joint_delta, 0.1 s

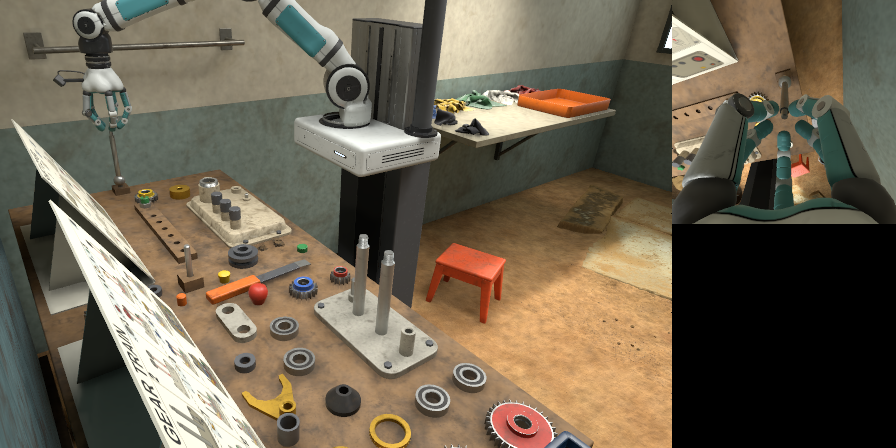R joints 29 39 73 1 68 129, 623 -312 200, 0 1 -100, -93 -36 -1, 30, tips 0 -23 146, 22 -7 147, 13 18 146, -14 19 147, -21 -7 147. Torso joints 652. Base. Camera 867 1093 572, -52 -72 -45, -82 57 4

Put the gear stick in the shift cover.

R500507508500485500499t500500500i500500500m500500500r500499500l500500500 B500500500
